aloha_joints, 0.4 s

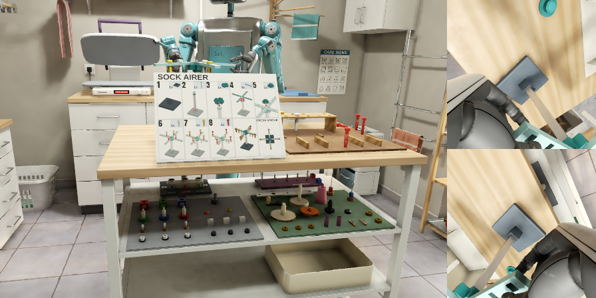R joints 21 8 -4 127 41 -92 162, 494 -114 1161, 71 71 4, 3 3 -100, 14, tips 15 26 124, 15 66 125, 6 43 74. L joints 20 10 -1 127 43 -91 159, 494 132 1162, 70 -71 5, -5 2 100, 10, tips 16 -28 124, 16 -64 125, 6 -43 74. Torso joints 427. Base. Camera 2010 508 1208, -93 -25 -27, -27 96 2
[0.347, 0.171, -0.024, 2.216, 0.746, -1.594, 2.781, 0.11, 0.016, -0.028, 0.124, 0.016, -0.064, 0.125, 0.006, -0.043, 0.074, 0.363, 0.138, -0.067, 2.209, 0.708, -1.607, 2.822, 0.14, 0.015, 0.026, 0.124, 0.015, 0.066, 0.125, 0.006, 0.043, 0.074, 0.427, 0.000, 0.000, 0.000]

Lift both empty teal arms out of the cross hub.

[0.353, 0.169, -0.028, 2.210, 0.742, -1.594, 2.782, 0.09, 0.015, -0.031, 0.125, 0.015, -0.062, 0.126, 0.007, -0.043, 0.074, 0.366, 0.137, -0.070, 2.204, 0.705, -1.604, 2.821, 0.04, 0.015, 0.028, 0.125, 0.015, 0.063, 0.125, 0.006, 0.043, 0.075, 0.427, 0.000, 0.000, 0.000]
